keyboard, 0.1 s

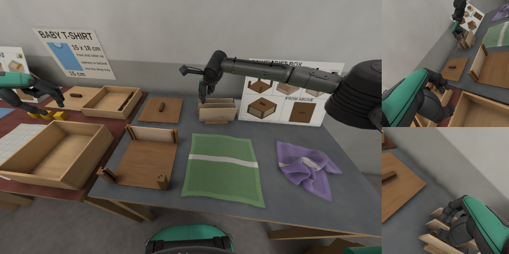R 58 361 510, -2 100 -4, -2 4 100, 19, tips 15 30 124, 23 64 125, 6 64 125, -10 40 66, -21 39 59. L -435 253 313, 16 98 13, -71 21 -67, 32, tips 15 -23 124, 24 -71 126, 6 -70 125, -10 -40 66, -21 -39 59. Base. Head -3 40. Camera 489, 0 74 67, 100 -1 0

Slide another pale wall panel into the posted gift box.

R> d19 w13
